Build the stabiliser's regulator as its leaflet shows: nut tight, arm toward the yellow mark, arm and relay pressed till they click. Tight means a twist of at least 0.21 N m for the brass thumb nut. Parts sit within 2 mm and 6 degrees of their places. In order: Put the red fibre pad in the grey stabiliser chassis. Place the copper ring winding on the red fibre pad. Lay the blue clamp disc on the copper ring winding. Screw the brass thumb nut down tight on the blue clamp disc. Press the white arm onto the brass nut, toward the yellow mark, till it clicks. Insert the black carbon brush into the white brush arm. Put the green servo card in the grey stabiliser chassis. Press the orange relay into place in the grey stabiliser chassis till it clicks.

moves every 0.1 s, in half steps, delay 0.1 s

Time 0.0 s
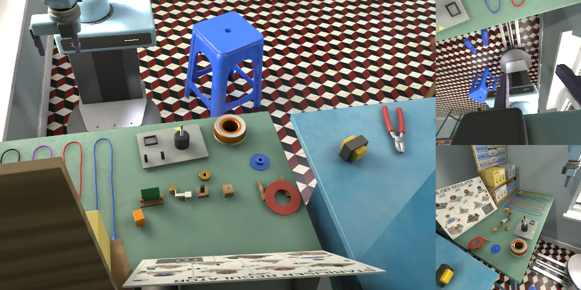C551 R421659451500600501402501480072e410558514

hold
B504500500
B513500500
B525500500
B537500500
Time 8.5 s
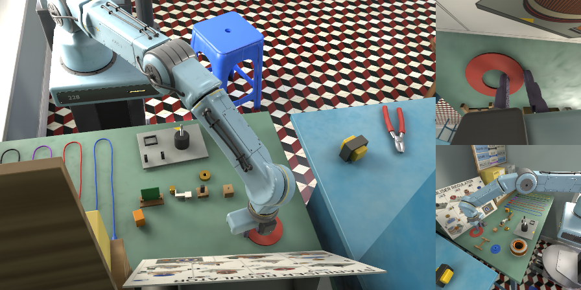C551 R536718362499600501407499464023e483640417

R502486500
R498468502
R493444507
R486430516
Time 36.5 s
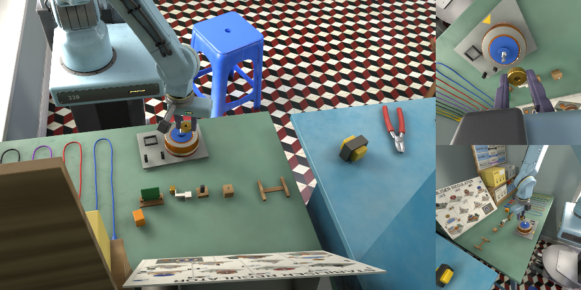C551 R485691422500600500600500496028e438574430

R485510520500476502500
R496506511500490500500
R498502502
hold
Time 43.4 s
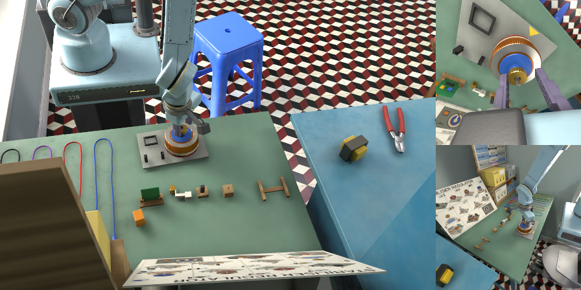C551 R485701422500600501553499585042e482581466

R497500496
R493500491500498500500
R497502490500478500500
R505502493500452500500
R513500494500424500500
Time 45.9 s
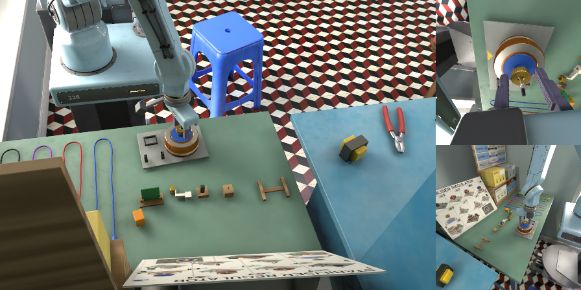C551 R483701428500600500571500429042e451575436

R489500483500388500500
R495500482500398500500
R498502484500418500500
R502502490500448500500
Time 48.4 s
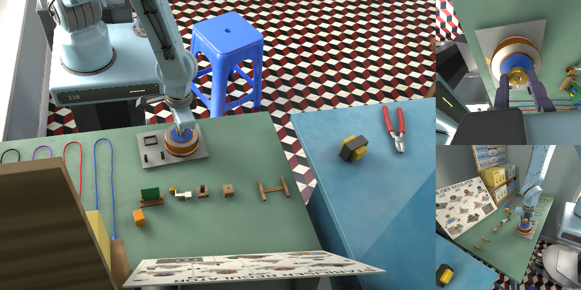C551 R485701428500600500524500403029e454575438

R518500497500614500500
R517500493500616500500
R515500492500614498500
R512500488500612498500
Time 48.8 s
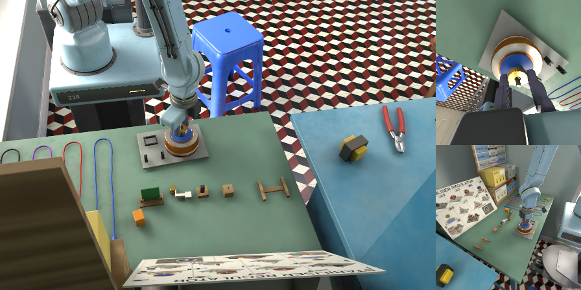C551 R489701428500600500432500427029e462575446

R510500486500614500500
R506500483500616500500
R504500483500616498500
R499500482500614498500
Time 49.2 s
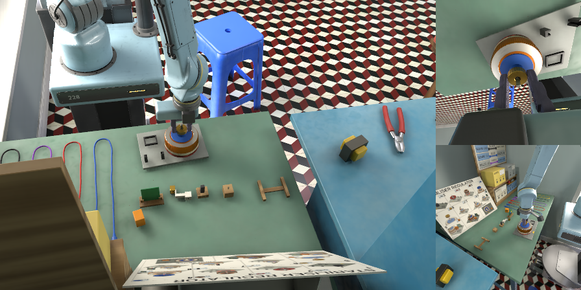C551 R490701425500600500400500505029e468576451

R495500482500614498500
R492500485500614498500
R490500485500616500500
R486500490500614500500
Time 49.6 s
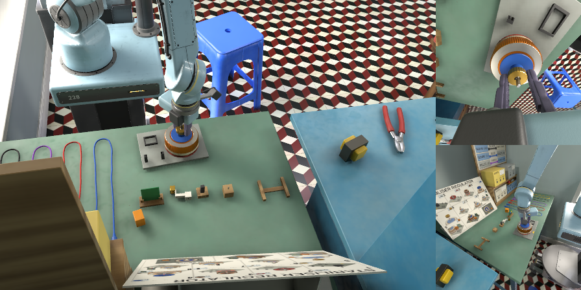C551 R489701423500600501431499573029e471577455

R485500492500614500500
R483500496500612500500
R484500498498610500500
R484500502500596500500
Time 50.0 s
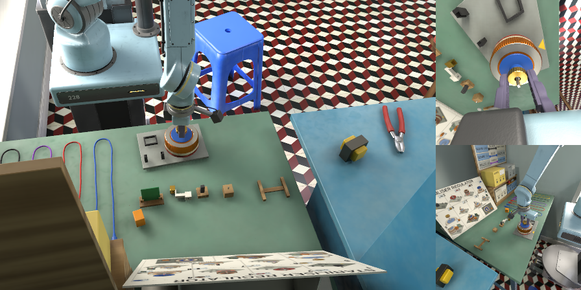C551 R486701421500600501521499598029e479580462

R488500502500570500500
R492500501500536500500
hold
hold
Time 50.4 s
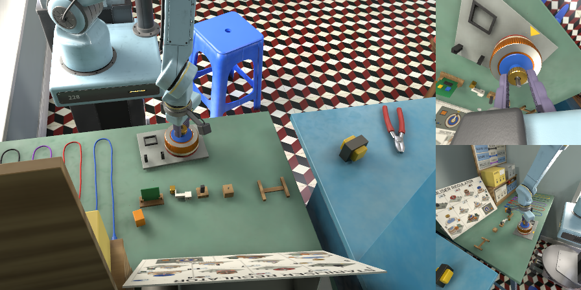C551 R485701422501600501552499586029e481581465

R500500500500500500500
hold
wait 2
R500500500500500500514
R500500500500500500513
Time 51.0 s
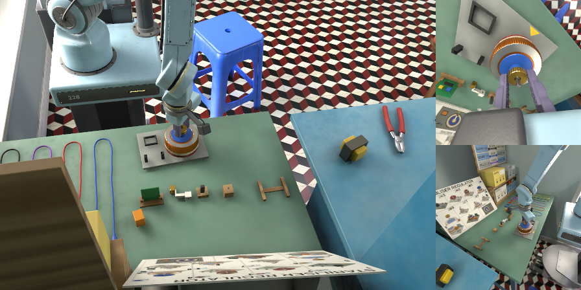C551 R485701422501600500552499586031e481581465

hold
hold
R500500500
R495500497
R493500491500496500500
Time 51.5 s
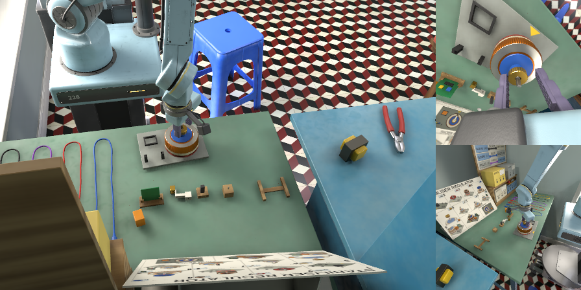C551 R485701421501600500552499586042e481581465

R499500490500474500500
R509500495500444500500
R514500498500416500500
R518500497500398500500
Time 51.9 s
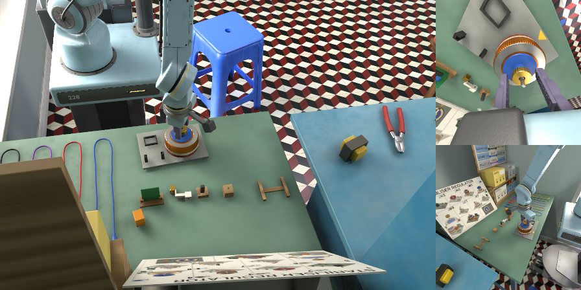C551 R486701420500600500515499599042e478580461

R520500501500388500500
R519500505500386500500
R516500512500388500500
R514500514500388500500
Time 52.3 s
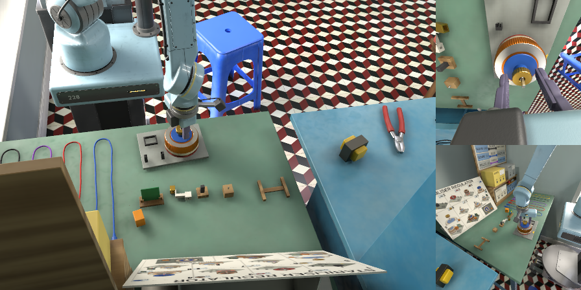C551 R490701421500600501435500576042e473578455

R513500516498384500500
R509500519498386500500
R503500520500388500500
R499500520500386500500
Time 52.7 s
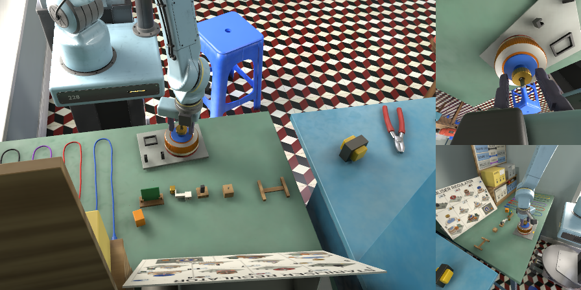C551 R492701425500600500400500497042e468576450

R495500519500388500500
R490500518500388500500
R486500514500390500500
R484500513498388500500
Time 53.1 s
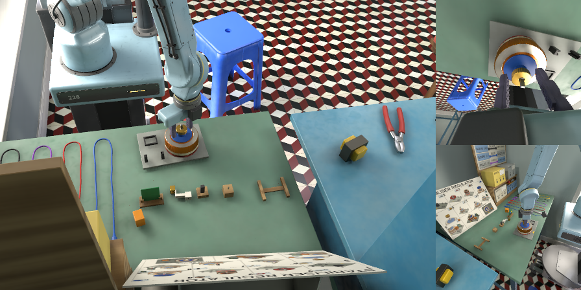C551 R490701429500600501438501422042e462575446

R483500509498388500500
R480500503500386500500
R480500499500386500500
R479500495500386500500
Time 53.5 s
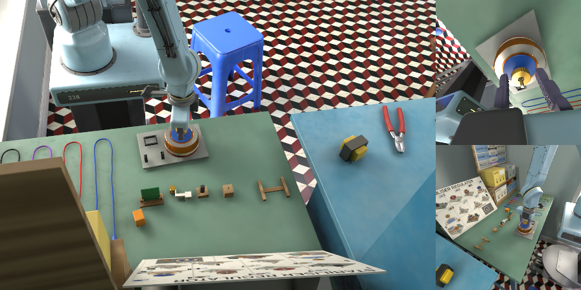C551 R486701430500600500520500402042e456575440

R483500492500388500500
R484500488500388500500
R487500484500386500500
R491500481498390500500
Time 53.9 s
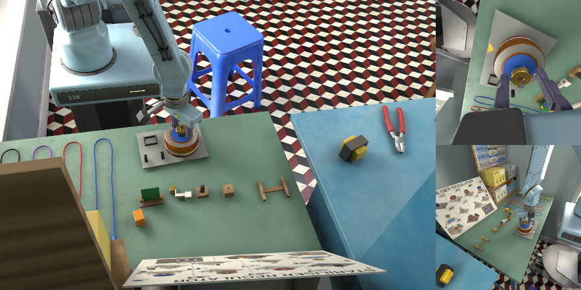C551 R482701427500600501588500452042e447576432

R493500483500404500500
R498502488500428500500
R505500491500458500500
R512500498500486500500
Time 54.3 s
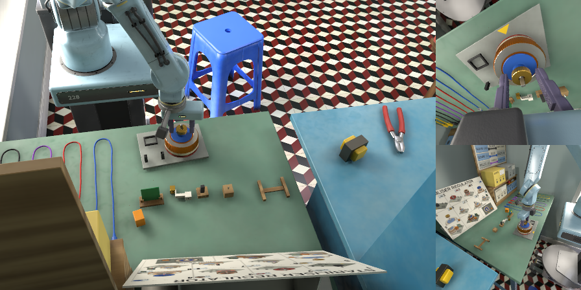C551 R482701424500600500600500506042e442578426

hold
hold
R500500500
hold
R500500500500500500460
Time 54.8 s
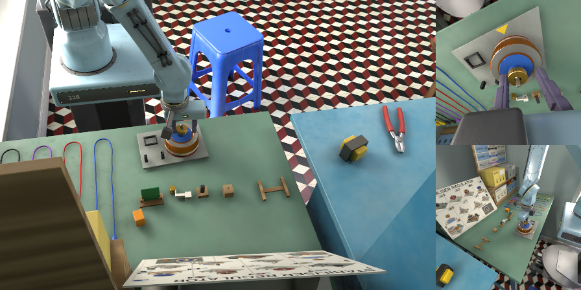C551 R483701424500600500600500507042e443579426

R500500500500500500460
R500500500500500500460
hold
hold
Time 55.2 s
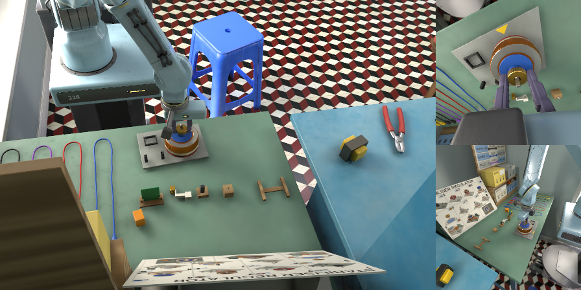C551 R483701424500600500600500507028e443579426

hold
R500500500500504500500
R499500504500526500500
R499500506500554500500
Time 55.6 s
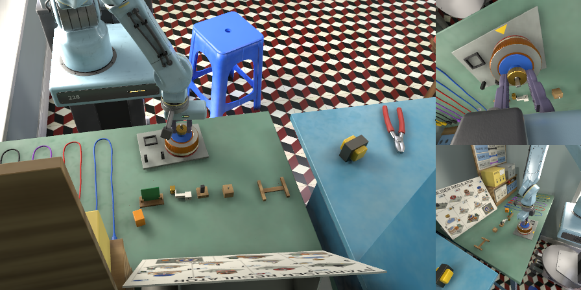C551 R483701425500600500600500499028e444578427

R501500510500584500500
R504500514500604500500
R508500513502614500500
R510500511502614500500
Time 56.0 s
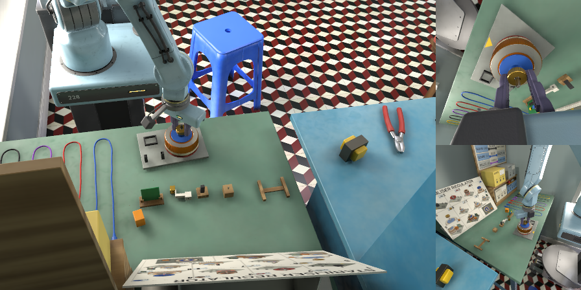C551 R484701427500600500581500441028e448576432

R513500508500614500500
R515500506500614500500
R516500502500612500500
R516500500500612500500
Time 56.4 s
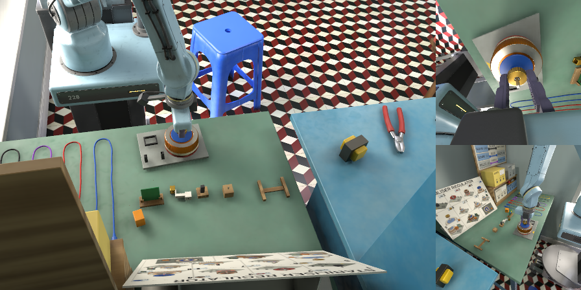C551 R486701429500600500495500400028e457575441

R516500496500616500500
R515500492500614500500
R512500488500612498500
R512500486500614498500
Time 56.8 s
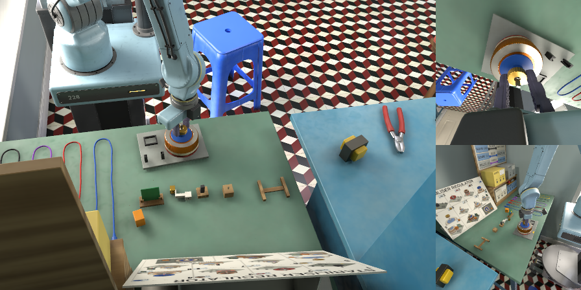C551 R489701428500600500420500440028e463575446

R508500485500614500500
R506500483500614500500
R501500482500614498500
R497500482500614498500
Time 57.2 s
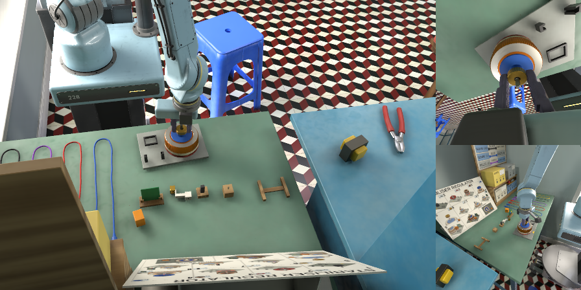C551 R490701425500600501402500522028e468576451

R493500483500614500500
R492500485500614500500
R488500488500612500500
R486500490500616500500
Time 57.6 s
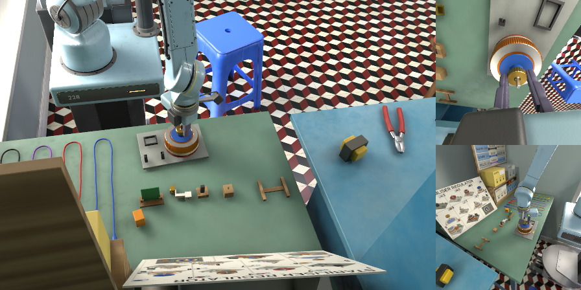C551 R489701422500600501454499589028e474578456

R485500492500616500500
R483500496500612500500
R486500498500596500500
R488500500500574500500
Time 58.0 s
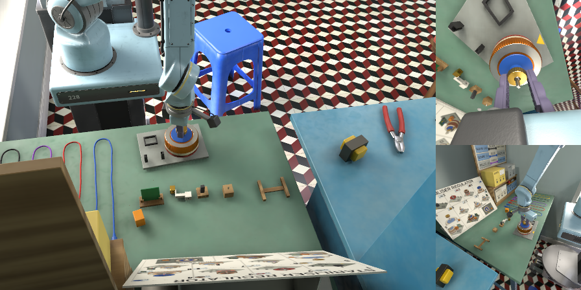C551 R486701422500600501534499594028e479580463

R492500499500542500500
R496500499500514500500
hold
hold
